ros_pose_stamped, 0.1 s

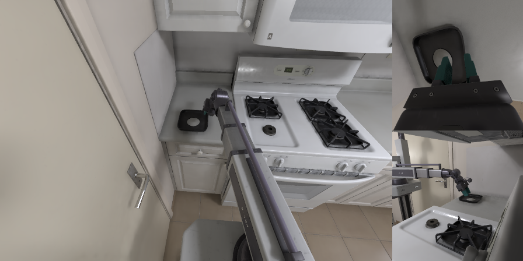R 717 148 999, 44 24 -86, -1 -96 -27, 28. Camera 34 175 1568, 68 5 -73, 7 -100 0
pose: {position: {x: 0.7169, y: 0.1477, z: 0.9990}, orientation: {x: -0.965, y: 0.035, z: -0.226, w: 0.131}}
gripper: {position: 0.0284}

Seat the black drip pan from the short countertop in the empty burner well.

pose: {position: {x: 0.7167, y: 0.1476, z: 0.9884}, orientation: {x: -0.965, y: 0.035, z: -0.225, w: 0.130}}
